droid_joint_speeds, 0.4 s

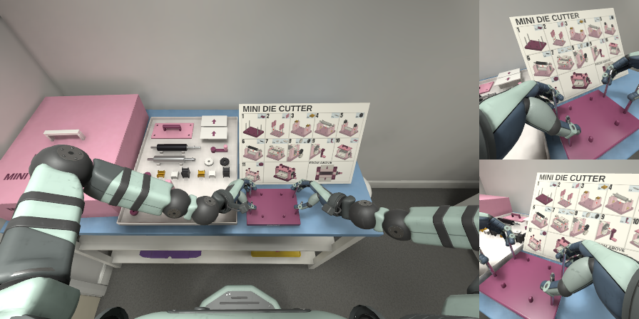R joints 92 64 30 115 -23 10 -49, 432 -182 99, 3 71 -70, 100 -2 2, 51, tips 13 9 104, 17 71 105, 4 74 105, -11 72 102. L joints 84 25 48 113 -11 44 -31, 435 -46 102, 0 -66 -75, -100 3 -2, 53, tips 14 -3 105, 18 -66 105, 4 -72 105, -11 -68 102. Torso joints 838. Base. Head 0 55. Camera 128 -3 741, 58 0 -82, -1 -100 0

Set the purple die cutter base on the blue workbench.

[-0.10, -0.06, 0.01, -0.06, -0.10, 0.01, -0.03, 0.55, 0.000, 0.000, 0.000, 0.000, 0.000, 0.000, 0.000, 0.000, 0.000, 0.000, 0.000, 0.000, -0.04, -0.02, -0.03, -0.06, -0.06, -0.02, -0.05, 0.52, -0.002, 0.000, 0.002, 0.000, 0.000, 0.000, 0.000, 0.000, 0.000, 0.000, 0.000, 0.000, 0.000, 0.000, 0.000, 0.000, 0.00, 0.00]
